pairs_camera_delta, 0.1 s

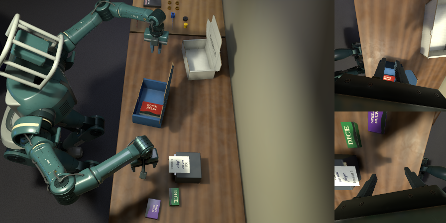R -98 233 1335, -5 52 86, -97 18 -17, 76. L -55 -303 1572, -5 53 85, 98 19 -6, 25. Base. Camera 1374, 6 -52 -85

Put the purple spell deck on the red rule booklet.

R: position x=+17 y=+56 z=-29 rotation rx=-1.2 ry=+6.3 rz=+10.2 | L: position x=+0 y=+0 z=+1 rotation rx=+0.0 ry=+0.0 rz=+0.0
